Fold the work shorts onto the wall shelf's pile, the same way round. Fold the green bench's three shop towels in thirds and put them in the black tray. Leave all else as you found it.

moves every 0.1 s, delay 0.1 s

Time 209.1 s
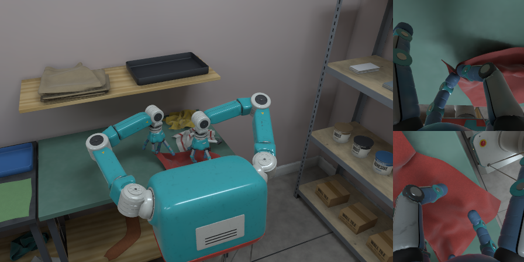C533 R503744563501600500420500440043t500472623i594500611m500528623r408500612e571684587 L451745580501600500534500594000t500506620i575500622m500493620r415500618e398703533

R479500492501502500500e477495497 L489500510500494500500
R479499493500502501500 L489500510500494501500
R479499493500502501500 L490500509500494501500
R479500492500502500500 L490500510501494500500
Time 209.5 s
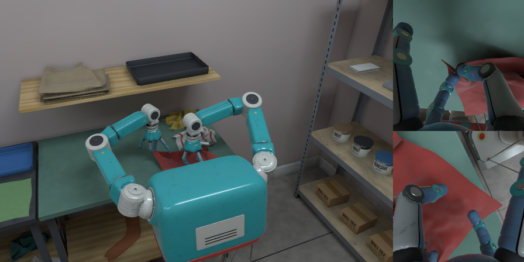C533 R495744561500600500418500442043t500472623i594500611m500528623r408500612e563683586 L447746584500600500526500596000t500506620i575500622m500493620r415500618e398704533

R479500492500502500500 L489500510501494500500
R479500492500502500500 L489500509500494500500
R480500493500502501500 L490500509500494500500
R482500494500502501500 L491500509500495500500
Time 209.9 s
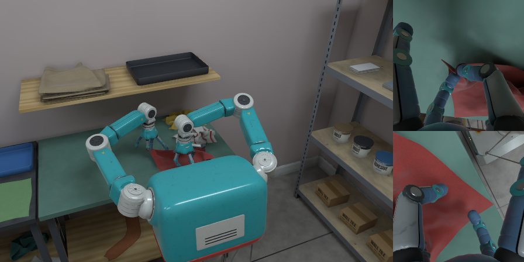C533 R486745557501600500417501445043t500472623i594500611m500528623r408500612e553683584 L442746589500600500517500598000t500506620i575500622m500493620r415500618e398704533

R486499495 L493500507500496500500
R490499496500501500500 L496499504500497500500
R495499497 L498499501
hold
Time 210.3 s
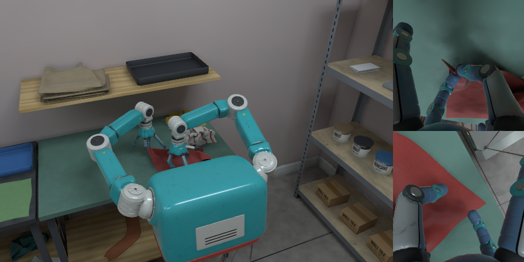C533 R479745555500600500415500447043t500472623i594500611m500528623r408500612e546684583 L439747592500600500511500599000t500506620i575500622m500493620r415500618e399704534

hold
hold
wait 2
R500499500
hold
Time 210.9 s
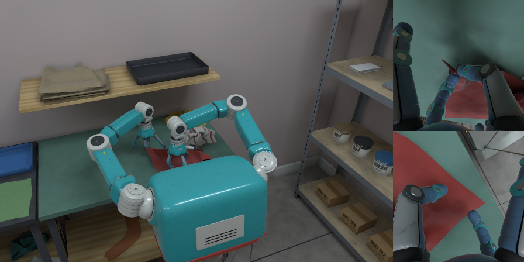C533 R479745555500600500415500447043t500472623i594500611m500528623r408500612e546684583 L439747592500600500511500599000t500506620i575500622m500493620r415500618e398704534

hold
hold
R497502498500499500500
R493505497500498500500 L500500499
R489508495501497500500 L500501499
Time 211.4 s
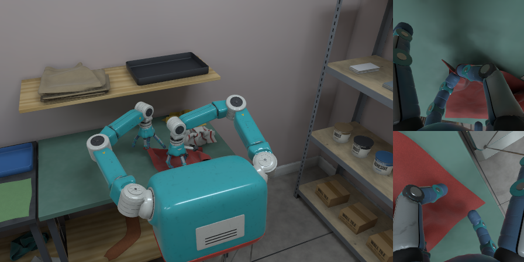C533 R478746555500600500416500446043t500472623i594500611m500528623r408500612e546684583 L439747592500600500511500599000t500506620i575500622m500493620r415500618e398704534

R487511494501497500500e485503495 L501502499
R487512495500498500500 L501502499
R489513496500498500500 L501502499
R493516497 L500502499
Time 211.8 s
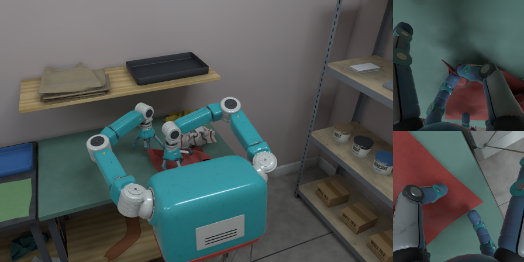C533 R472752553500600500418500442043t500472623i594500611m500528623r408500612e538687581 L439749592500600500511500599000t500506620i575500622m500493620r415500618e398705534

R497516497500499500500 L500502499
R499514498 L501501499
R500511499 L501500499
hold
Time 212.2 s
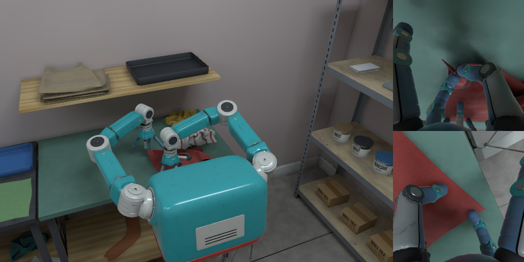C533 R471758553500600500419500442043t500472623i594500611m500528623r408500612e537691581 L439750592500600500511500599000t500506620i575500622m500493620r415500618e398706534

R501505499
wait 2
Rt500502500i502500498m500498501r495500496
Rt500506498i501500499m500492498r496500497
Rt500512496i499500501m500483494r499500499
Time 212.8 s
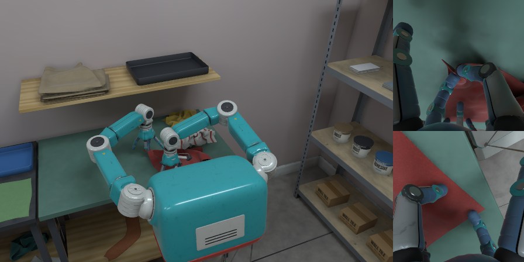C533 R471758553500600501419501442041t500472623i594500611m500527622r407500612e536691581 L439750592500600500511500599000t500506620i575500622m500493620r415500618e398706534

R501505500t500517493i496500503m500477489r504500503
Ri495500504m500482492r506500504
R500501499i494500504r505500504
Rt500501502i494500504m500499502r505500504
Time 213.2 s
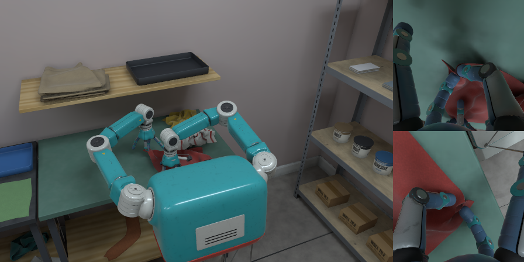C533 R471760553501600500419501442004t500489616i590500614m500506614r410500614e536692581 L439750592500600500511500599000t500506620i575500622m500493620r415500618e398706534

Rt500498504m500504505r506500504
Rt500497504i494500503m500505505 L500499499
Rt500499503i495500503m500503504
Rt500498503i497500502m500502503r499500500
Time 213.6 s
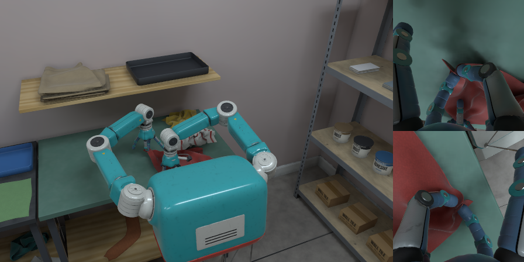C533 R471759553500600500419500442005t500489618i584500617m500508617r416500618e536691581 L439750592500600500511500599000t500506620i575500622m500493620r415500618e398706534

R500500499t500496504i506500497m500505504r494500496
Rt500492504i511500492m500510504r490500493
Rt500491504i513500490m500511504r490500492
Rt500489504m500512504
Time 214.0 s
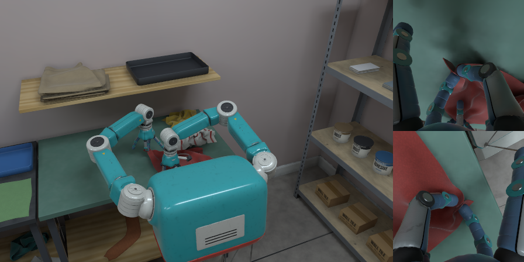C533 R471759553500600500419500442009t500489620i589500615m500511620r410500614e536691581 L439750592500600500511500599000t500506620i575500622m500493620r415500618e398706534

Rt500489504i507500494m500511504r496500496
Rt500491504m500508504r497500497
Rt500499502m500501501r497500498
Rt500506498i501500499m500491496r499500499
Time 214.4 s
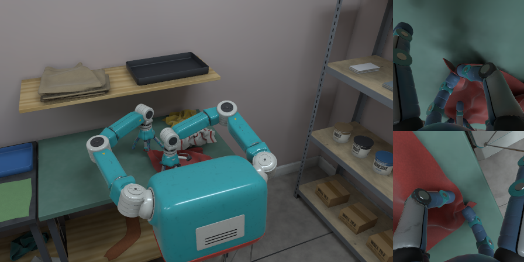C533 R470758553500600500419500442019t500484621i594500611m500516621r407500611e536691581 L439750592500600500511500599000t500506620i575500622m500493620r415500618e398706534

Rt500512495i497500502m500483491r502500502
Rt500513493i495500504m500481489r505500504
Ri495500504m500486492r505500504
R501499499t500507497i496500503r505500504
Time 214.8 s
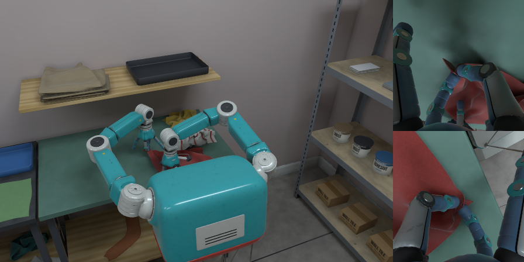C533 R471759553500600500419501442001t500492618i589500615m500507617r409500613e536691581 L439750592500600500511500599000t500506620i575500622m500493620r415500618e398706534

Rr505500504
Ri498500501m500488494r506500504
Rt500508496m500487493r504500502
Rt500509496r502500501
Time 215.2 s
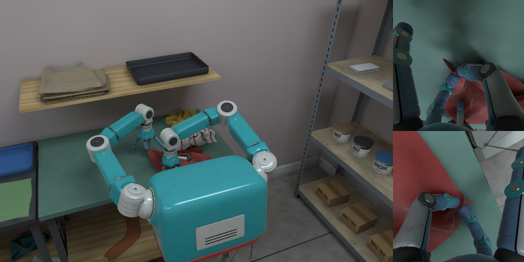C533 R471759553500600500419500442001t500492619i585500617m500506618r415500617e537691581 L439750592500600500511500599000t500506620i575500622m500493620r415500618e398706534

Rt500510495i497500502m500486492r503500502
Ri496500503r505500503
Rt500510494m500485491r504500502
Ri499500501r502500501
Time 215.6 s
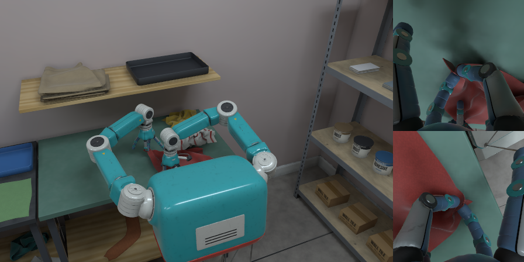C533 R471759553500600500419500442000t500493620i583500619m500507619r419500620e537691581 L439750592500600500511500599000t500506620i575500622m500493620r415500618e398706534

Ri502500498r501500500
Rr502500501
hold
Rr503500501
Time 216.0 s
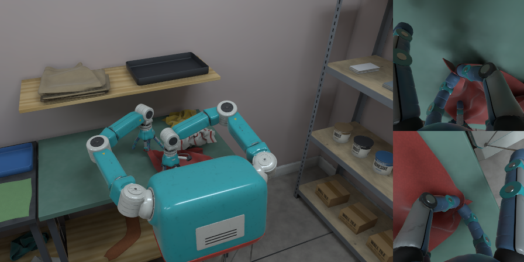C533 R471759553500600500419500442000t500493620i580500620m500507619r422500621e537691581 L439750592500600500511500599000t500506620i575500622m500493620r415500618e398706534

hold
hold
Rr503500501
hold
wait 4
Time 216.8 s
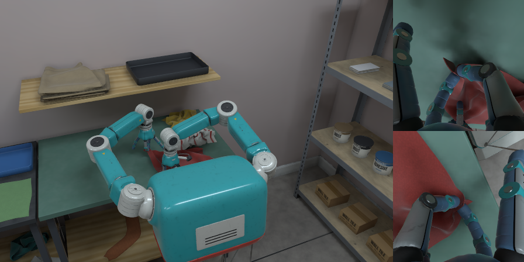C533 R471759553500600500419500442000t500493620i580500620m500507619r423500621e537691581 L439750592500600500511500599000t500506620i575500622m500493620r415500618e398706534

R502496499500499500500 L499495497
R503491499500497500500 L498492495
R504485499500495500500 L497488492
R505481499500493500500 L495486489501499500500
R506479499500492500500 L494483486502499500500
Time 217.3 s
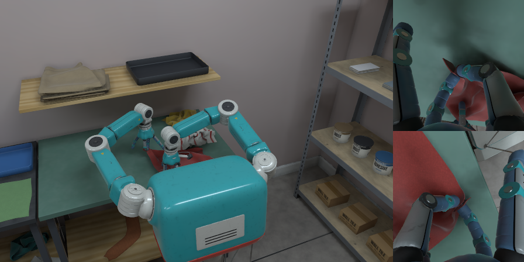C533 R472755553500600500421500438000t500492620i580500620m500506619r425500621e538690581 L438747590500600500511500599000t500506620i575500622m500493620r415500618e397705533

R507477499501490499500 L494480483502498500500
R507476500502488499500e506487497 L494477480502498500500
R508476500502487499500e507486497 L493476478503498500500
R509477501501486498500 L494475477503498500500
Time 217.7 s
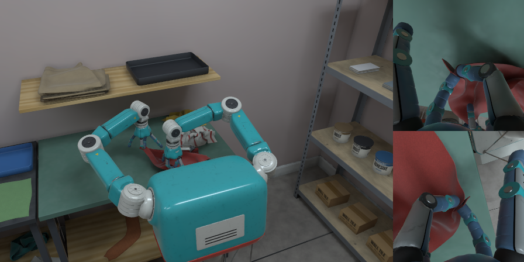C533 R475745553501600502433502426000t500492620i580500620m500506619r425500622e542684581 L435738582500600504508496600000t500506620i575500622m500493620r415500618e389700525

R508477501501486498500 L495475476503497500500
R508477501502486499500 L497476477502497500500
R508476501502486499500 L499475477503497500500
R508476501503486499500 L500474477503498500500e492478480
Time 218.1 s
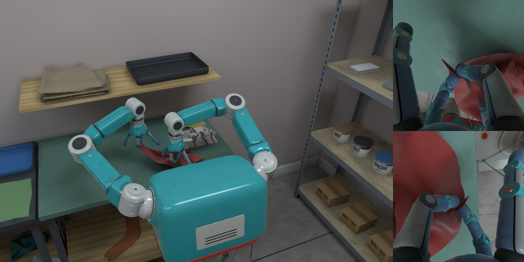C533 R478735554503600505451505413000t500492620i580500620m500506619r425500622e545680580 L433728573500600508504492600000t500506620i575500622m500493620r415500618e384694518

R507475501503487499500 L500474477503498500500e493475478
R506474500503486499500 L500474477503497500500e494483482
R506474501503486499500 L501475477503497500500e495488485
R505474501503486499500 L500475478503497500500
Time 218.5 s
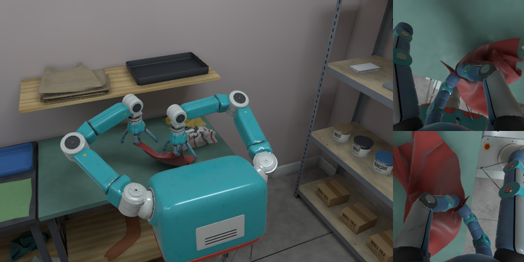C533 R481726554503600509467509406000t500492620i580500620m500506619r425500622e547677579 L433718564500599513500487599000t500506620i575500622m500494620r415500618e382687512

R505474500504487499500 L501474477503497500500
R506474500504487500500 L502474477503497500500
R506474501504486500500e507489495 L503474478503496500500e500482483
R506473501504487500500e506488493 L505474479503495500500e502478481
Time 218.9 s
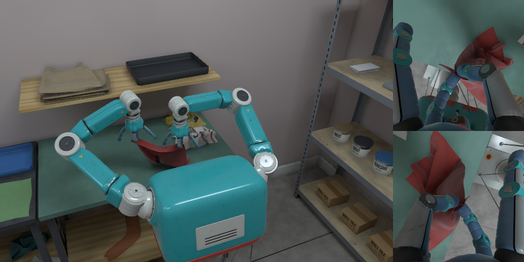C533 R484714555501599515490515402000t500492620i580500620m500506619r425500622e550671577 L433706554499598519495481598000t500507620i575500622m500494620r415500618e380679503

R505470499504488499500e508482490 L506474478503494500500e504481484
R504468498504488500500e509478485 L507474479503494501500e503485489
R504465498505489500500e510475482 L507474479504494501500e505482486
R503466497505491501500e509477481 L507476481504494501500e506481483
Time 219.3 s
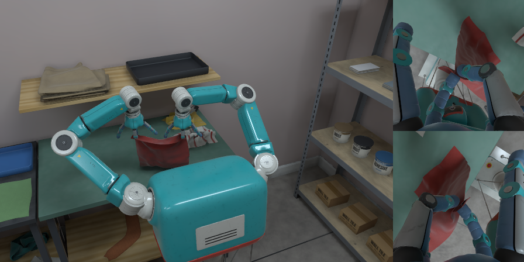C533 R485701555498598521509521403000t500492620i580500620m500506619r425500622e553662571 L436695545497597523487476596000t500507620i575500622m500494620r415500618e382671497

R502468497505492501500e507482484 L506478482503494500500e506484486
R502472498504493501500e506484486 L505481485502495500500
R502477498504494501500e507485486 L504484488502497500500
R502482498503496500500e505490489 L503488491502497500500
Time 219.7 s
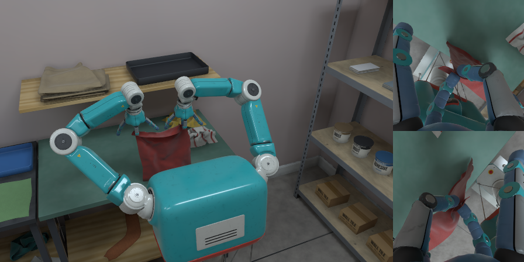C533 R486688555494596527519527406000t500492620i580500620m500506619r425500622e556654564 L438687538494596527479472594000t500507620i575500622m500494620r415500618e384666492

R501487498502497500500 L502491493e503494494
R500493499t500511493 L501494496e502495495
Le501498498
hold
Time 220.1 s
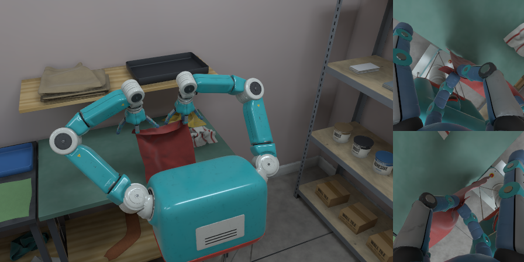C533 R487684554493595529523530407000t500492620i580500620m500506619r425500622e557653562 L438684536494596528477471593000t500507620i575500622m500494620r415500618e385664490

hold
hold
hold
hold
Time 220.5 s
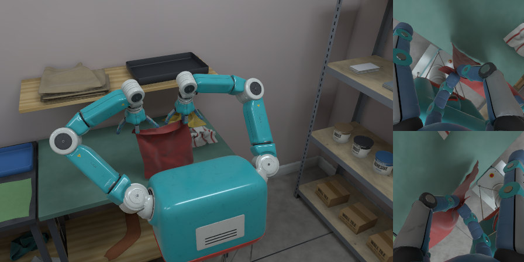C533 R487684554493595529523530407000t500492620i580500620m500506619r425500622e557653562 L438684536494596528477471593000t500507620i575500622m500494620r415500618e385664490

hold
hold
hold
hold
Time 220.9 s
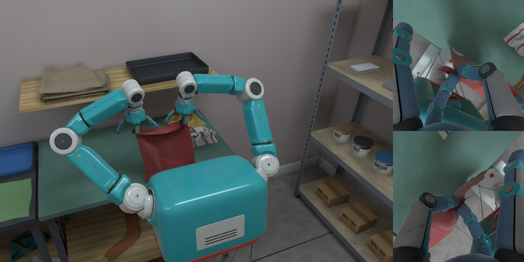C533 R487684554493595529523530407000t500492620i580500620m500506619r425500622e557653562 L438684536494596528477471593000t500507620i575500622m500494620r415500618e385664490

hold
hold
hold
hold
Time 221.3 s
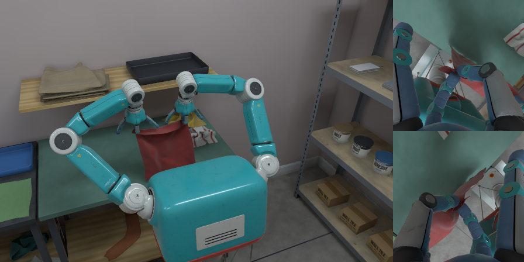C533 R487684554493595529523530407000t500492620i581500620m500506619r425500622e557653562 L438684536494596528477471593000t500507620i575500622m500494620r415500618e385664490

hold
hold
hold
hold
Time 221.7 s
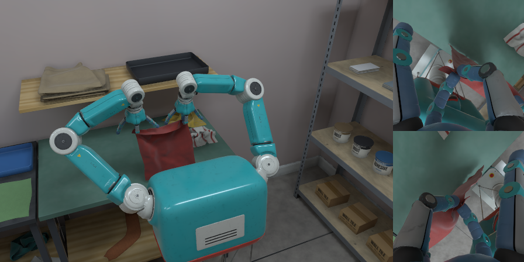C533 R487684554493595529523530407000t500492620i581500620m500506619r425500622e557653562 L438684536494596528477471593000t500507620i575500622m500494620r415500618e385664490

L500499500
R498501500 L497499501
R496503502 L494499503
R494506504 L492500505
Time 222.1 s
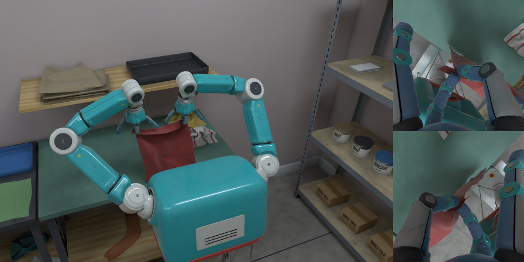C533 R486684555493595529523530407000t500492620i581500620m500506619r425500622e556653562 L438684537494596528477471593000t500507620i575500622m500494620r415500618e385664490

R493508505 L490502507
R492511507 L489504509
R491513510 L489507512
R491515513 L490511516
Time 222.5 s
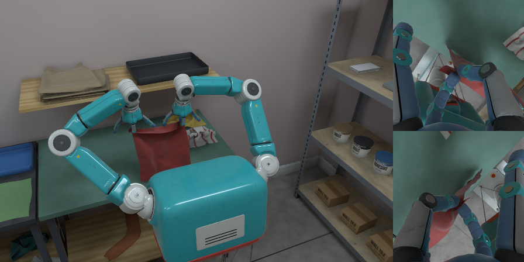C533 R483689558493596529523530407000t500492620i581500620m500506619r425500622e553656565 L433686540494596528477471593000t500507620i575500622m500494620r415500618e383667490

R491516516 L491514518501500501500
R491517518 L491516519
R492517518e497509508 L491516519
R492518518e498508507 L491517520
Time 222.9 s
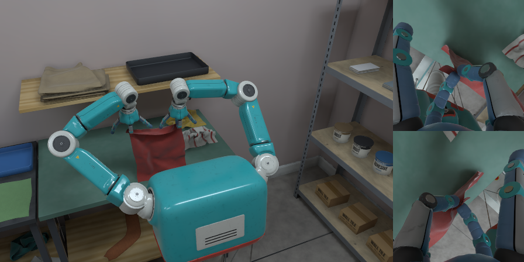C533 R479697565493596529523530407000t500492620i581500620m500506619r425500622e551661569 L429692549493595529477470593000t500507620i575500622m500494620r415500618e381671493

R493518518 L492517520
R493518519 L493517519
R493517519 L493517519
R493517518 L492518519
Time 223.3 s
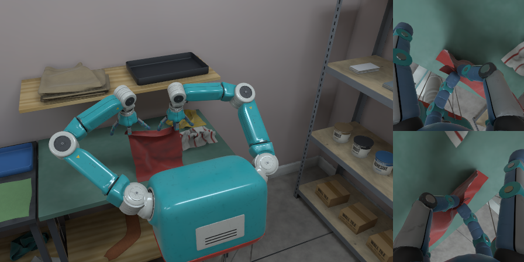C533 R476704573493596529523529407000t500492620i581500620m500506619r425500622e550664571 L426700557493595529478470593000t500507620i575500622m500494620r415500618e380674496

R493517518 L492518519
R493518518 L493518519
R493518518 L493518519e500506507
R493518518 L492517519
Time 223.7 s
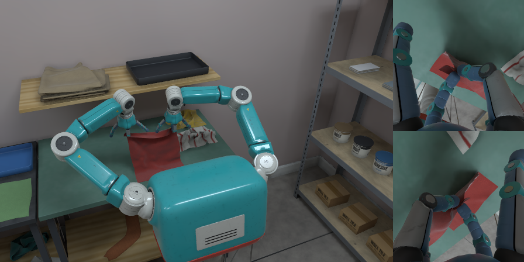C533 R472713581493596529523529407000t500492620i581500620m500506619r425500622e548670575 L422708565493596529478470593000t500507620i575500622m500494620r415500618e379678500

R493518518 L493517518
R493518518e495511505 L493518519
R493518517e494510504 L493518519
R493517517e494511504 L492518518
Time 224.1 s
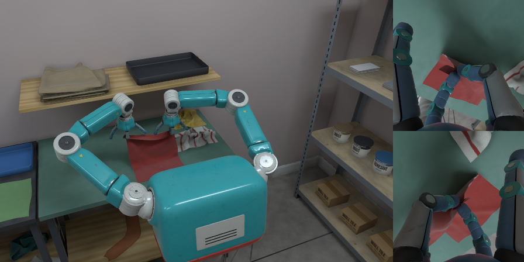C533 R469721589493596528523529407000t500492620i581500620m500506619r425500622e546675578 L419717574493596529478470593000t500507620i575500622m500494620r415500618e379682503

R493518518 L493519518
R494518518 L493519519500499500500
R494518518 L493518519
R494517517 L493518518
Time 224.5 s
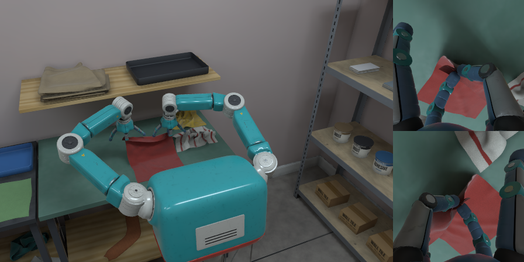C533 R466731598493596528523529407000t500492620i581500620m500506619r425500622e542682580 L415727583493596528477471593000t500507620i575500622m500494620r415500618e380687509

R493517516 L493518517
R494516515 L494516516
R495514513 L495513514
R496511511 L496511511
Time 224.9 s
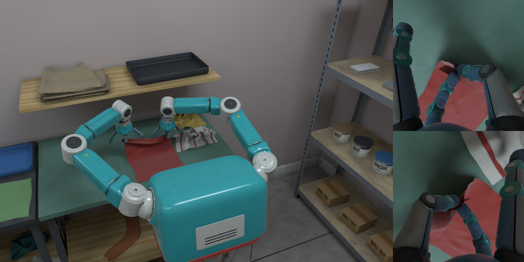C533 R463739606493596528523529407000t500492620i581500620m500506619r425500622e539688581 L412735591493596528477471593000t500507620i575500622m500494620r415500618e382691514

R497508509 L497509509
R498506507501500500500 L497507507
R498504505 L498504504
R499502501 L499501502
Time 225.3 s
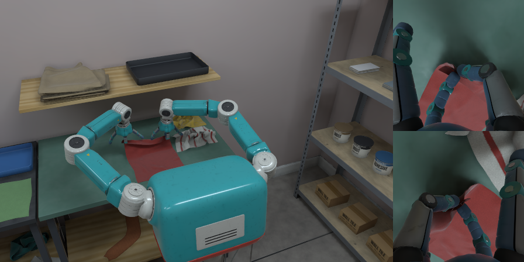C533 R462743609493596529523530407000t500492620i581500620m500506619r425500622e538691582 L411739595493596528477471593000t500507620i575500622m500494620r415500618e382693516

hold
hold
hold
R501498498499500500500 L502500497499500499500
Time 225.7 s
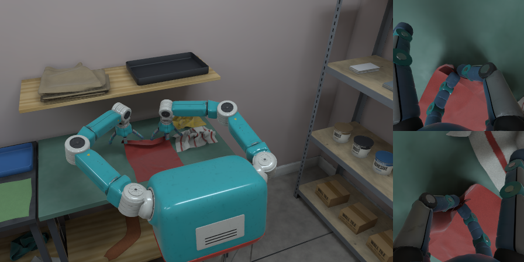C533 R461743610493595529523530407000t500492620i582500620m500506619r425500622e537691582 L411740596493596529477470593000t500507620i575500622m500494620r415500618e382694516

R502499497497500500500 L503501494498500499500
R504500495495500499500 L504502492496500499500
R505501493494500498500 L505503490494500498500
R506502491493500498500 L506505487492500498500
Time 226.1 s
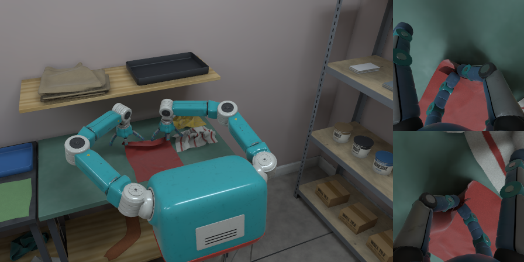C533 R463744608495597523523523406000t500492620i582500620m500506619r425500622e538692582 L412741592495597523476476594000t500507620i575500622m500494620r415500618e382694516

R506503490492500498500e502501501 L507505485491500498500
R507503489490500498500 L508506485490500498500
R507502490490500498500 L507506485490500498500
R507503491491500497500m500485490 L506506486491500497500
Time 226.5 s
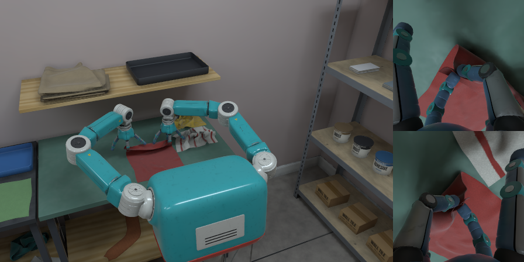C533 R465746604497599511524511404000t500492620i582500620m500506619r425500622e538693583 L415744587497599511476489596000t500507620i575500622m500494620r415500618e383694517

R506502491491500497500 L506505487491500497500
R505502491491500498500 L506504489490500498500
R504502492491500498500 L505504491490500498500
R504502493490500497500 L505504491491500497500
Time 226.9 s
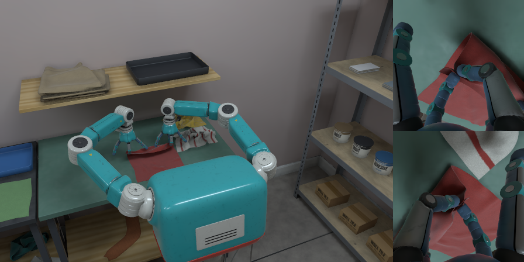C533 R468747600501600497524497403000t500492620i582500619m500506619r425500622e538695584 L417747581501600496476504597000t500507620i575500622m500494620r415500618e384696519

R503502492491500497500 L505504490491501497500
R504503492491500498500 L505503490491500498500
R505503493491500498500 L504504490491500498500
R504504494492500498500 L504506491492500498500
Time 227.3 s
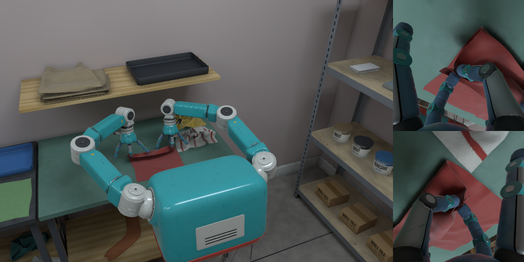C533 R469749597504598483523482404000t500492620i582500619m500506619r425500622e537699584 L420749577505598483476518595000t500506620i575500622m500494620r415500618e385698521

R502506495494500499500 L503508493495500499500
R502509498499500500500 L502510497499500500500
R500510500502500500500 L500511500502500501500
R500510502503500500500 L499510501503500501500
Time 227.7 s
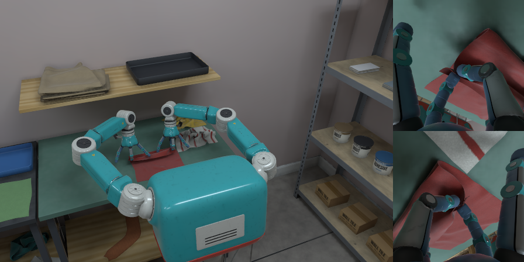C533 R470753596506597478523477405000t500493620i582500619m500506619r425500622e537703584 L420754575505597478477523595000t500506620i575500622m500494620r415500618e386701522

R499508502503500501500 L499507501503500500500
L500503501502500500500
hold
R500499499501500500500
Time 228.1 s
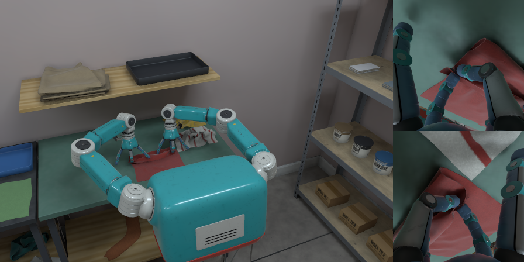C533 R470756596505598480523480405000t500493620i582500619m500506619r425500622e537704585 L420756576505598481477520595000t500506620i575500622m500494620r415500618e385701522

hold
hold
hold
R501498499t500510494e500497500 L501499498t500489493
R501498498i503500498m500486491e502496500 L501499497t500494496i505500497m500511493r497500498e499497500
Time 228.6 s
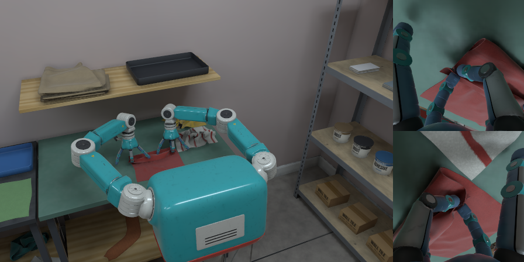C533 R470756596505598481523480405000t500493620i583500619m500506619r425500622e537703585 L420756576505598481477520595000t500506620i575500622m500494620r415500618e385702522

R502498497t500506497i504500498m500491495r495500498 L501498497t500503500i512500494m500499499r495500496
R502497496t500497501i509500493m500502501r489500494 L501496497t500509503i519500488m500491503r490500492
R502498496t500487503i508500494m500514504r484500491 L501498496t500516503i516500489m500483504
R501497496t500490503i511500491m500511504r488500493 L501497496t500510503m500488504r492500493
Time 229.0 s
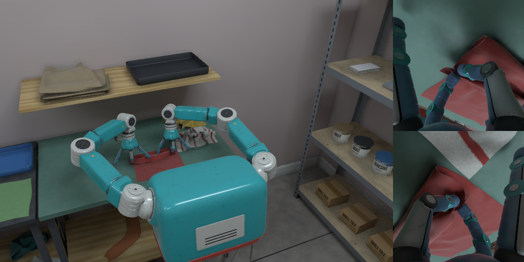C533 R470756595505598481523480405001t500492621i585500617m500507620r421500620e538702585 L421756575505598481477520595004t500509621i586500617m500492620r412500615e385700521

R501495496t500484502m500518503r490500493 L502495496t500512501i505500495m500486502r494500495
R501492496t500496500m500506501r493500494 L501492497t500503500i503500497m500496500r497500497
R501490497t500491500m500511500 L501490497t500508500i503500497m500492500
R502489497m500507500 L502489496r498500498
